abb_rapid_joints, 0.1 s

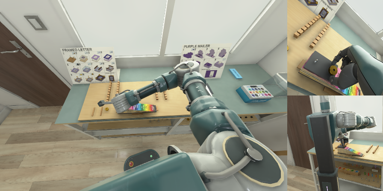R joints 74 27 -104 118 32 -92 113, 458 -7 895, 0 0 -100, 96 -26 0, 16, tips 9 25 124, 21 68 125, 6 45 69, -10 42 62, -22 41 56. Torso joints 757. Base. Head -18 56. Camera 121 -25 1466, 53 -17 -83, -31 -95 0
MoveAbsJ [73.6,27.5,-104.3,117.6,31.7,-92.0,112.9], vmax, fine, tool0;
g_MoveTo 16.5;
Set_thumb [9.0,24.9,124.0];
Set_index [20.7,67.6,125.0];
Set_middle [6.1,45.1,69.0];
Set_ring [-10.0,41.8,61.6];
Set_little [-21.5,40.7,56.0];
Set_torso [756.9];
Set_base [0.0,0.0,0.0];
Set_head [-18.3,56.0];

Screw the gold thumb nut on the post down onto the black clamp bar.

g_MoveTo 6.0;
Set_thumb [-3.0,32.9,124.0];
Set_index [31.7,60.6,125.0];
Set_middle [6.1,45.1,68.6];
Set_little [-21.8,40.7,55.7];
Set_base [0.0,0.1,0.0];
